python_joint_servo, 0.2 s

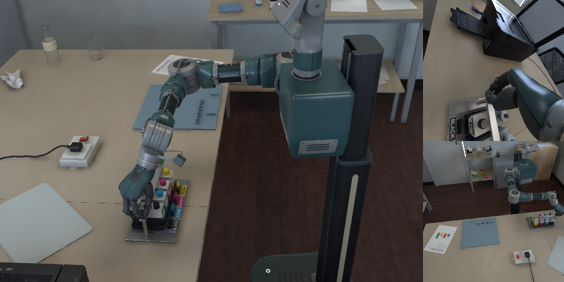R joints 84 14 -91 95 61 -57 42, 525 175 861, -1 2 -100, 68 73 1, 0, tips 28 46 119, 23 54 125, 4 57 124, -10 43 56, -22 42 51. Torso joints 603. Base. Camera 314 1150 1768, 0 -82 -57, -100 3 -5
arm.servo_j([1.474, 0.248, -1.596, 1.661, 1.063, -0.999, 0.733])
arm.gripper.move(0.000)
arm.move_thumb(0.028, 0.046, 0.119)
arm.move_index(0.023, 0.054, 0.125)
arm.move_middle(0.004, 0.057, 0.124)
arm.move_ring(-0.010, 0.043, 0.056)
arm.move_little(-0.022, 0.042, 0.051)
torso.move(0.603)
base.move(0.000, 0.000, 0.000)

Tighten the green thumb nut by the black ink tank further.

arm.servo_j([1.474, 0.248, -1.594, 1.663, 1.064, -1.002, 0.732])
arm.move_thumb(0.018, 0.056, 0.115)
arm.move_index(0.021, 0.042, 0.120)
arm.move_middle(0.006, 0.047, 0.119)
arm.move_little(-0.022, 0.041, 0.051)
